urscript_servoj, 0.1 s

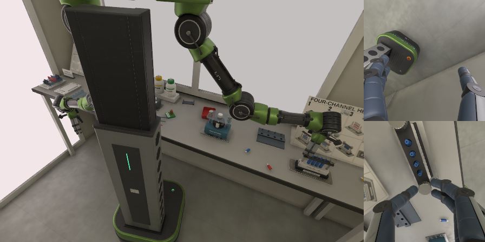R joints 97 34 63 36 -81 112, 71 -836 974, -1 1 -100, -87 48 1, 24, tips 0 -21 145, 12 20 147, -12 20 147. L joints 80 -1 77 33 -66 122, 195 548 765, -4 -24 -97, 87 47 -15, 126, tips 0 75 145, 12 -74 147, -12 -74 147. Torso joints 744. Base. Camera -686 -319 1663, 77 13 -63, 19 -98 4
servoj([1.6871, 0.5946, 1.0918, 0.6327, -1.4219, 1.9489]) # right
rq_move(207) # right
set_thumb([0.000, -0.021, 0.145]) # right
set_index([0.012, 0.020, 0.147]) # right
set_middle([-0.012, 0.020, 0.147]) # right
servoj([1.3958, -0.0189, 1.3454, 0.5794, -1.1516, 2.1354]) # left
rq_move(0) # left
set_thumb([0.000, 0.075, 0.145]) # left
set_index([0.012, -0.074, 0.147]) # left
set_middle([-0.012, -0.074, 0.147]) # left
set_torso([0.744])
set_base([0.000, 0.000, 0.0000])

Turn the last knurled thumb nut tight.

servoj([1.6959, 0.7486, 0.8225, 0.6791, -1.7090, 1.3965]) # right
rq_move(203) # right
set_index([0.012, 0.021, 0.147]) # right
set_middle([-0.012, 0.020, 0.146]) # right
set_base([0.000, 0.000, -0.0001])
